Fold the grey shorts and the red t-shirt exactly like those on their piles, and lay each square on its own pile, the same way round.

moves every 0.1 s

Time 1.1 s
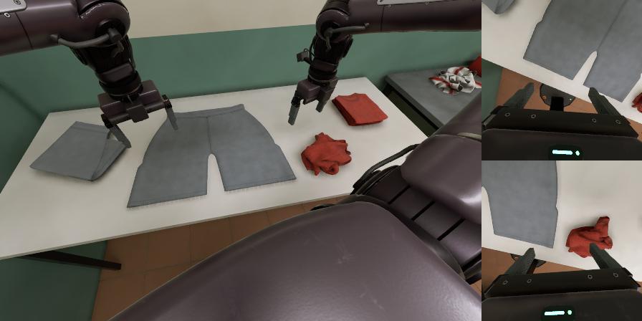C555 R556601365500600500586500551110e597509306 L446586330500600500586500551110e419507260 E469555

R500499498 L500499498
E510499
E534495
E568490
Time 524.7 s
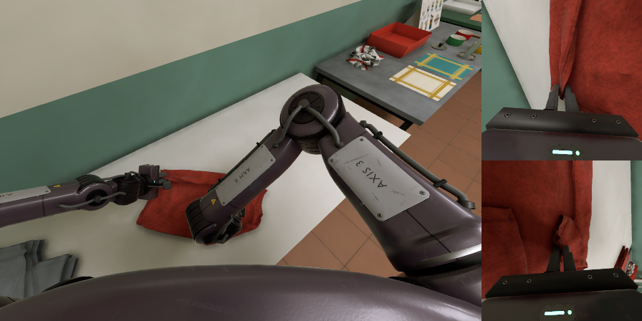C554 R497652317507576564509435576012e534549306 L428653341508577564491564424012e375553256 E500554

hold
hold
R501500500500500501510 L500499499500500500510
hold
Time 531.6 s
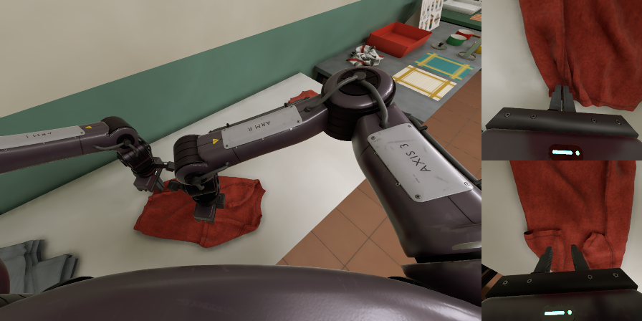C554 R481640300500600500512500599037e548544309 L427655329500600501488501401002e386548279 E500554

hold
hold
hold
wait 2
L501502501
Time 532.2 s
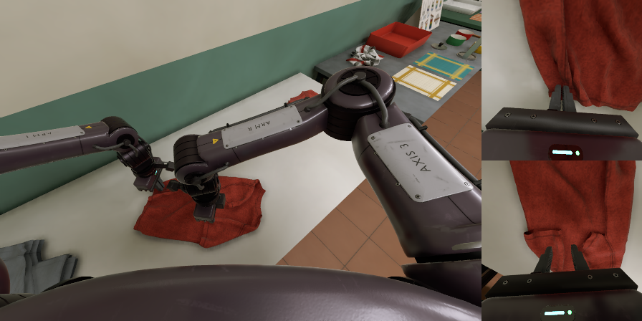C554 R481640300500600500512500599037e548544309 L427655329500600501488501401004e386548279 E500554

L501502503499500501500
L501502505
L501502506
L501502507
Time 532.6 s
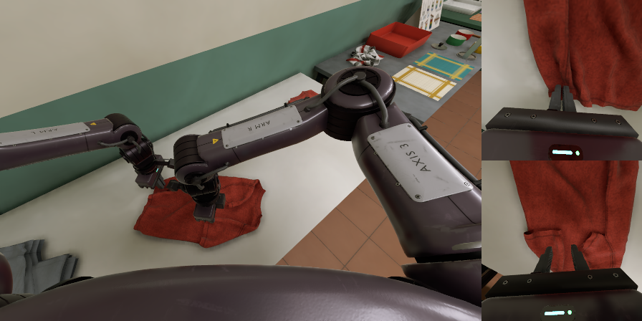C554 R481640300500600500512500599037e548544309 L427655332499600500488500401004e387549282 E500554

L501502508
L501502509
L502502510
L502502511
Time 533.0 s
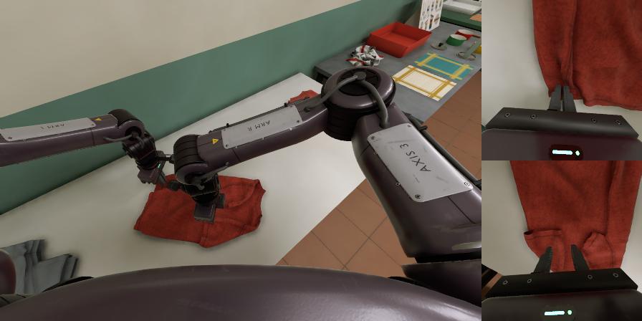C554 R481640300500600500512500599037e548544309 L428655336499600500488499401004e390549284 E500554

L502502511
L502502511
L502502509
L502502507
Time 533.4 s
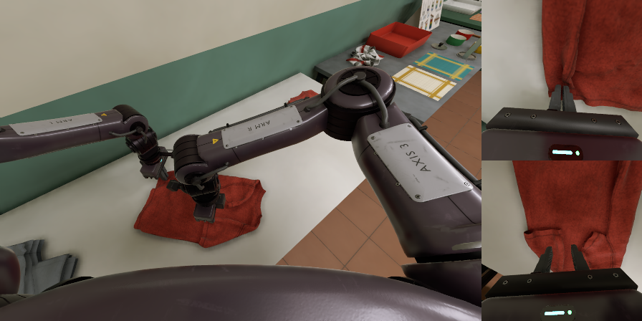C554 R481640300500600500512500599037e548544309 L428655341499600499488499401004e392549287 E500554

L501502504
hold
hold
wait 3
R500500500 L500499500
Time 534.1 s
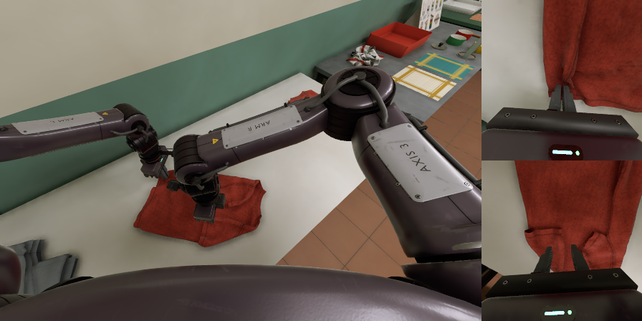C554 R481640300500600500512500599037e548544309 L428655342499600499488499401004e393549288 E500554

R500501500 L500495500
R500502499500499500500 L501492499
R500502499500498500500 L501490499501501499500
R500502498 L501488498
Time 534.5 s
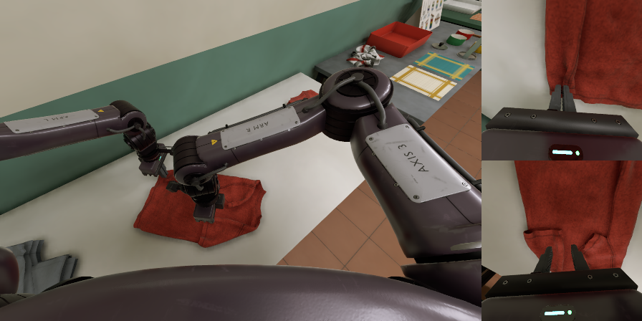C555 R480641300500600500511500599037e548544309 L428651342500600500487500401004e392548286 E500554

R500503498500499500500 L501488498500500500505
R500503499500498500500 L501488498
R500503500500498500500 L500489495500500500513
R499503499500498500500 L498489484
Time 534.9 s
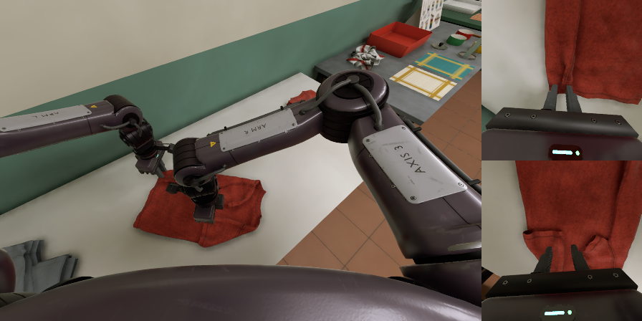C555 R480643300501600500508500600037e547545308 L428647340500600500488500401017e391546285 E500554

R499503499 L496489473501500500509
R499503498500498500500 L495490463
R499504498e497498499 L494493457500500500506e480498472
R499504499500498501500e497498499 L494496456e482499470
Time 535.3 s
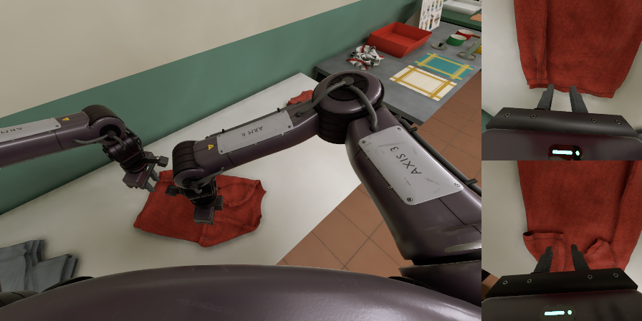C554 R479645300501600499505501600037e545545309 L425643324500600501488501401032e382545273 E500554

R500503500e498502500 L494499457500500500504e485500468
R500504500500498500500 L493502454501500500500
R500504499500498500500 L493504453501500500503
R499503498500498500500 L494506455501500500500
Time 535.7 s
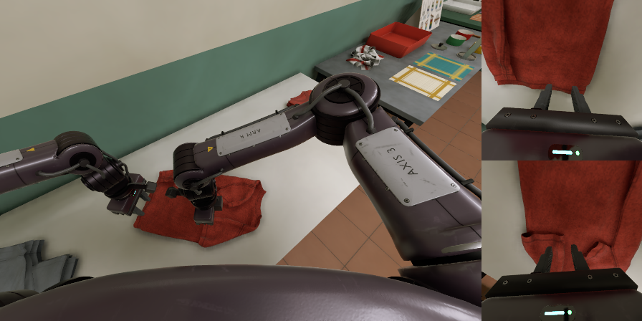C554 R479647300500600499502501600037e545546308 L422645304500600503488503401039e375547256 E500554

R499503499501498500500 L495506462
R500503499 L497506473501500500500
R501503500500499500500 L499507484
R500503500500498500500 L500507491
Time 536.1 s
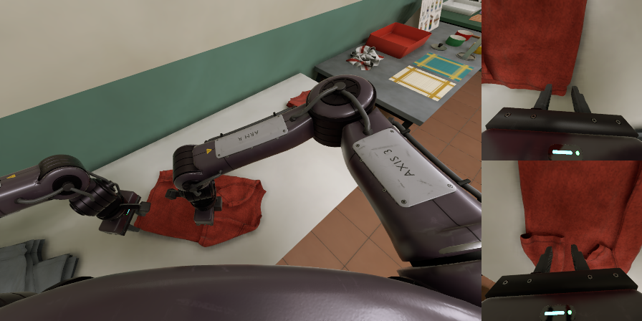C554 R478649300501600500500500600037e544547309 L421648294501600504488504401039e372549244 E500554

R500502499 L500507494
R500502498500499500500 L500507496
R500501498 L501506498
R500500499 L501503499
